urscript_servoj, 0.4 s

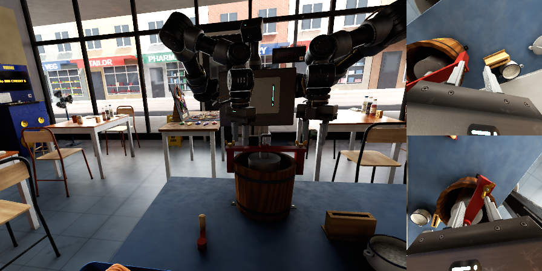R joints 127 10 -116 116 -57 25 67, 436 -78 268, 0 0 -100, -78 -62 0, 44. L joints 124 25 -112 124 -67 21 -32, 432 167 267, 0 0 -100, 63 77 0, 44. Torso joints 696. Base. Camera 1150 -84 482, -95 -17 -26, -16 99 -5
servoj([2.2161, 0.1672, -2.0256, 2.0250, -0.9925, 0.4372, 1.1687]) # right
rq_move(153) # right
servoj([2.1580, 0.4291, -1.9500, 2.1609, -1.1748, 0.3743, -0.5515]) # left
rq_move(153) # left
set_torso([0.696])
set_base([0.000, 0.000, 0.0000])

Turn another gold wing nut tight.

servoj([2.2304, 0.2188, -2.0967, 1.9961, -0.9778, 0.4435, 0.9349]) # right
rq_move(154) # right
servoj([2.1303, 0.3514, -1.9479, 2.0273, -1.1909, 0.3918, -0.4943]) # left
rq_move(154) # left
set_base([0.000, 0.000, 0.0001])
